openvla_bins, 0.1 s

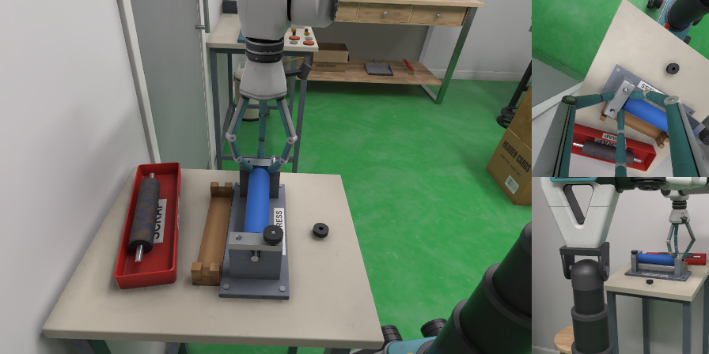R -10 -28 654, -4 80 60, -1 60 -80, 33, tips 0 -19 200, 20 14 199, -21 13 200. Camera 468, 3 -80 -60

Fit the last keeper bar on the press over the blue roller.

128 128 128 128 128 128 50 128 126 128 129 129 128 127 129 128
